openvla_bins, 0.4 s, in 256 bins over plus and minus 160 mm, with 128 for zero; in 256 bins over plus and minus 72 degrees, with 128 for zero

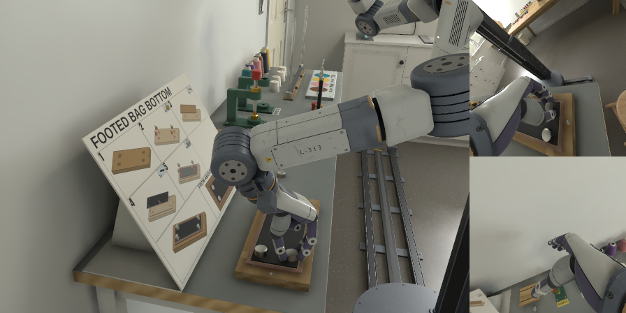R 118 -549 1282, -54 78 -32, -71 -22 67, 96, tips 15 -12 123, 21 106 124, 4 106 125, -13 107 122, -28 104 102. L 101 170 742, -1 90 43, -96 11 -25, 14, tips 15 -31 125, 24 -60 125, 6 -62 126, -10 -43 56, -22 -42 51. Base. Camera 515, 2 -90 -43

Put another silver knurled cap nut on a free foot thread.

128 128 128 128 128 128 255 128 128 128 128 128 128 128 128 128 128 128 128 128 128 128 129 128 128 129 75 103 70 129 137 129 128 121 129 128 119 130 128 129 130 128 128 128 128 128 128
